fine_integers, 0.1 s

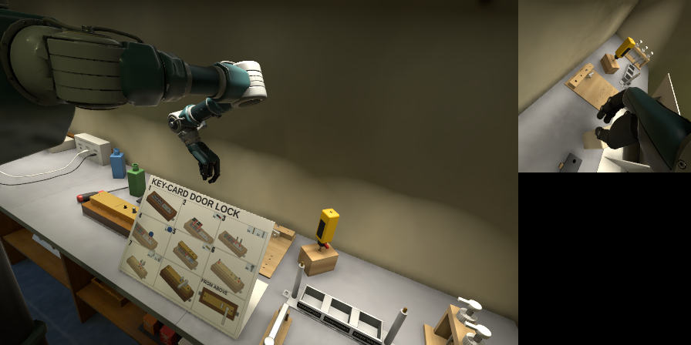R 479 -215 207, 0 0 -100, -24 -97 0, 12, tips 15 33 124, 24 60 125, 6 61 125, -9 41 66, -21 39 59. Base. Camera -308 -490 637, 90 10 -42, 17 -98 11
47938,-21509,20714,-31180,3839,-14,1213,1492,3344,12420,2387,6043,12526,611,6071,12484,-947,4065,6631,-2087,3900,5933,0,0,0

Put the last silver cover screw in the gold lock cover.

48202,-24773,20751,-31391,2566,49,1286,1498,3330,12443,2394,6045,12533,608,5990,12483,-950,4070,6647,-2104,3865,5935,0,7,1
